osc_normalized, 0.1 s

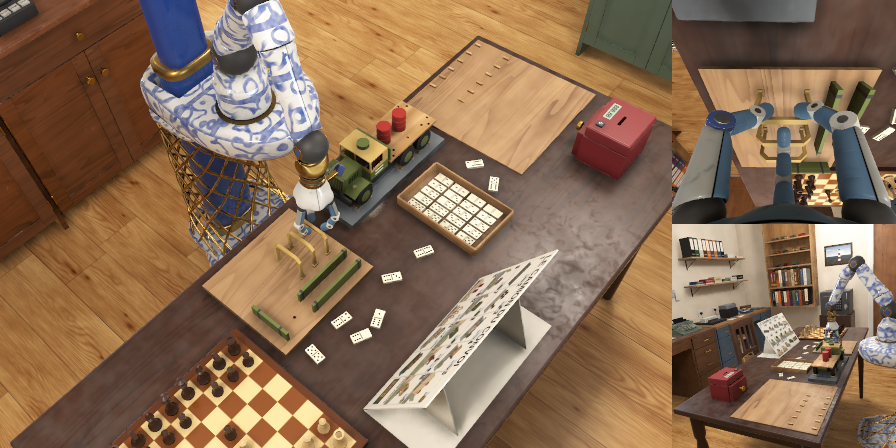R 426 -152 95, 0 -9 -100, 86 -51 5, 28, tips 0 -22 147, 19 11 146, -19 11 146. Base. Camera 1156 -804 1398, -42 42 -80, 76 65 -6

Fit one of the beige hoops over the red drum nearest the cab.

[0.000, 0.000, 0.000, 0.000, 0.000, 0.000, 0.62, 0.000, 0.009, -0.003, -0.007, -0.004, 0.000, 0.007, -0.003, 0.000, 0.000, 0.000, 0.000]
